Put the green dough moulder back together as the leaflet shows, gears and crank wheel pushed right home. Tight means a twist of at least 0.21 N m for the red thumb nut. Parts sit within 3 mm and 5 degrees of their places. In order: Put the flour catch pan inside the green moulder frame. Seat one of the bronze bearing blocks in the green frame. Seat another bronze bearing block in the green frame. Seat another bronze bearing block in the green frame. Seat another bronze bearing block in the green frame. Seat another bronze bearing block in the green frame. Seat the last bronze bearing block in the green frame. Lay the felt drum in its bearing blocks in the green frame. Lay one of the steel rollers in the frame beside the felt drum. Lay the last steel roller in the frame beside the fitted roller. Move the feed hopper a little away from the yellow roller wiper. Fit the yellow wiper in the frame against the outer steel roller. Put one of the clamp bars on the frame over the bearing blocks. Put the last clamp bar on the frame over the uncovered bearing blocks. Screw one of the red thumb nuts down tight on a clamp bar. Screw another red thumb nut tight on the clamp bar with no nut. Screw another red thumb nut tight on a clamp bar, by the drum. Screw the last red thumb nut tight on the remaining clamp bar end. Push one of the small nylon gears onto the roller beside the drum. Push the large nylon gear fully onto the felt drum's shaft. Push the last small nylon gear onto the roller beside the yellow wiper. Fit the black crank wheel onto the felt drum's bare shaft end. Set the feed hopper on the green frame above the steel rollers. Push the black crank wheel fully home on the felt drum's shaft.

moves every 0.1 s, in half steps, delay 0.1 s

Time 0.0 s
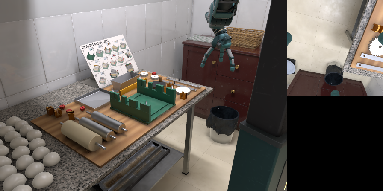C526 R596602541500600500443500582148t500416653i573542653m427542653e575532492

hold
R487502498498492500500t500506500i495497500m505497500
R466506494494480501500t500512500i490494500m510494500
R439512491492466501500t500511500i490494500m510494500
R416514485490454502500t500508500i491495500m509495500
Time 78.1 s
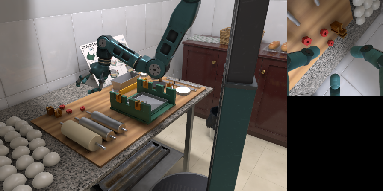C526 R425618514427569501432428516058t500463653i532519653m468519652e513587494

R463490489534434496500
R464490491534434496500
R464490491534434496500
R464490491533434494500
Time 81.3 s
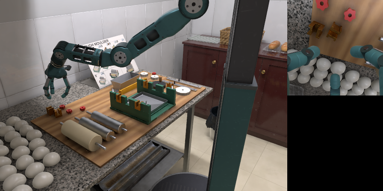C526 R390627509482598488560501420058t500463653i532519653m468519652e476572492

R500542500e500544500
R500544500e500544500
R500544500e500544500
R500540500e500544500
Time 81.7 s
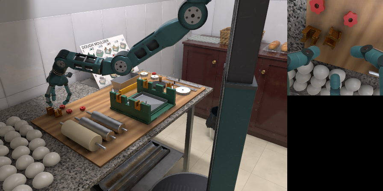C526 R390638509483598488560501420058t500463653i532519653m468519652e476584492

R500532500e500544500
R500520500e500532500
hold
hold
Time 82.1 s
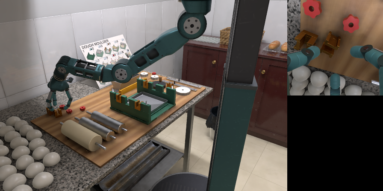C526 R390642509482598488560501420058t500463653i532519653m468519652e476590492

hold
hold
Rt500493500i495497500m505497500
Ri493496502m507496502
Ri493496502m507496502
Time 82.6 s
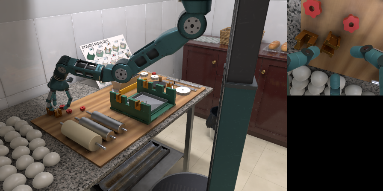C526 R390642509482598488560501420057t500459653i530517653m470517652e476590492

Ri493496502m507496502
Ri491495500m509495501
Ri489494499m510494499
Ri488493498m512493498
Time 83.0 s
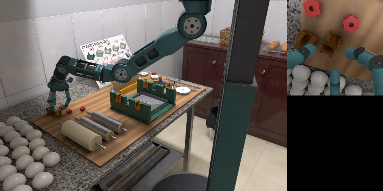C526 R390642509482598488560501420044t500456653i521512655m479512655e476590492

hold
hold
Ri498499499m502499499
hold
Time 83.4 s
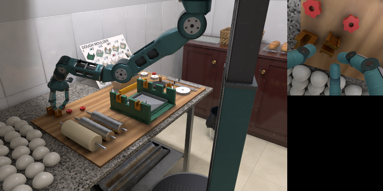C526 R390642509482598488560501420029t500456653i510506653m489506653e476590492

hold
R500510500
R500522498502500500500
R502534498
R502538498
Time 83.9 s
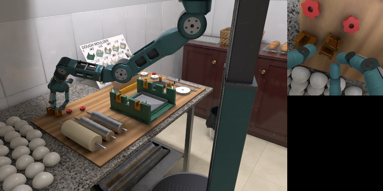C526 R390644509483598489560501420028t500456653i510506652m490506652e476591492

R500540500
R500534500
R500526500
R500520500
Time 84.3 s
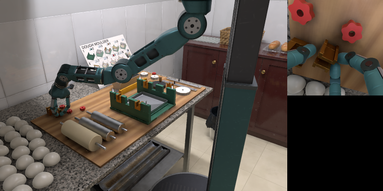C526 R390652508483598489560502420028t500456653i510506652m490506652e476590491

hold
R500504500
Ri502501501
hold
Rt500510500i503502502
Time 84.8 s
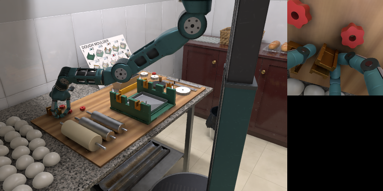C526 R390655508483598489560502420028t500456653i510506652m490506652e476590491

Rt500517500i504502503
Rt500516500i505503503
Rt500517499i505503503
Rt500519497i505503503
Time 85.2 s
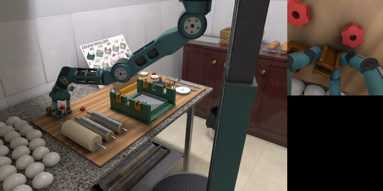C526 R390654508482598489560502420022t500466654i510506653m489506653e476590491

Rt500523494m502499499
Rt500527490i504502502m503498499
Rt500528488i503502500m504497498
Rt500528488m506497498
Rt500528488i501501499m507496497
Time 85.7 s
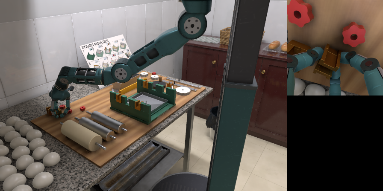C526 R390654508482598489560502420022t500469655i512507653m488507653e476590491

hold
hold
R504498499
R504490499
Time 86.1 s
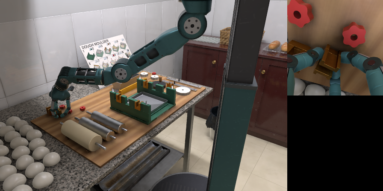C526 R390654508482598489560502420023t500470655i513508652m488507653e476590491

R500478500
R498468500
R500470502
R502476502
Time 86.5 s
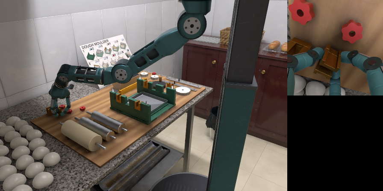C526 R390650508483598489560502420024t500470655i514508653m487507654e476591491

R500484500
hold
hold
hold
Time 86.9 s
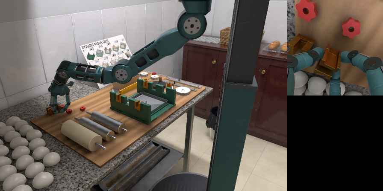C526 R390648508483598489560502420024t500470655i514508653m487507654e476591491

R500494500
R500480500e502484500
R500464500e502468500
R500450500e502460500
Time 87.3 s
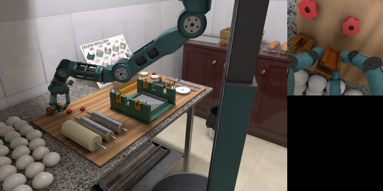C526 R390644508483598489560502420024t500470655i514508653m487507654e476588491

R502454500e502462500
R502456500e502462500
R500460500e502460500
R500464500e500460500
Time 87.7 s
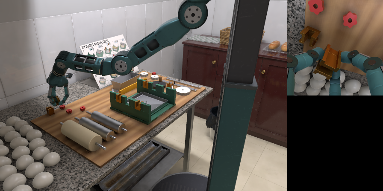C526 R390634508483598489560502420024t500470655i514508653m487507654e476579491

R500474500e500462500
Re502478500
hold
hold
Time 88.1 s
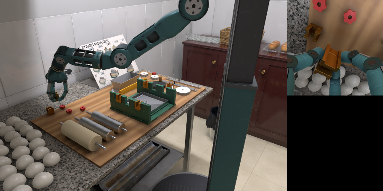C526 R390631508483598489560502420024t500470655i514508653m487507654e476574491

hold
hold
R521492502500506500500
R544484506500514500500
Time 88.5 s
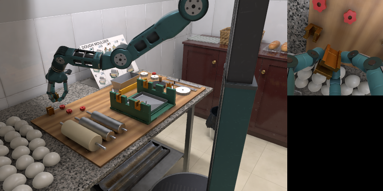C526 R391631508483598489560502420024t500470655i514508653m487507654e476574491

R569480509500520500500
R584474513500524500500
R595474517500528498500
R598476522500530498500
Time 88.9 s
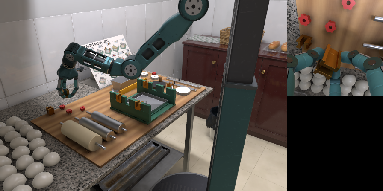C526 R408626511480598493544502410024t500470655i514508653m487507654e490589490

R597480530500530498500
R595482537500530498500
R592484546500530498500
R591488550500530498500
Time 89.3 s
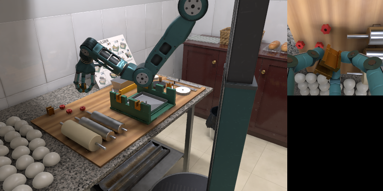C526 R428622519479598497524502403024t500470655i514508653m487507654e501597491

R592492554500530498500
R592494554500530498500
R591496552500530498500
R593498550500530498500
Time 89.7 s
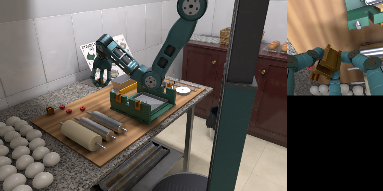C526 R445621528479598500505501400024t500470655i514508653m487507654e509600493

R594500545500530500500
R597504541502532500500
R598506536502530498500
R598508534500530498500
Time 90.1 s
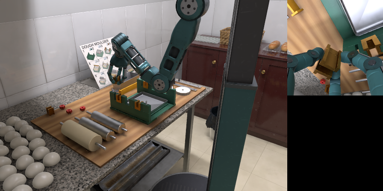C526 R465621538479598505482501402024t500470655i514508653m487507654e520604494

R598508532500530500500
R599510530500532500500
R599510528500532498500
R599510526502532498500
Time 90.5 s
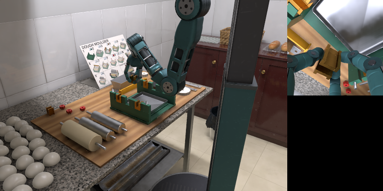C526 R486623545480598509460501408024t500470655i514508653m487507654e531607492

R596510523502530498500
R590512522502528498500
R572510517500524500500
R553508512500518500500
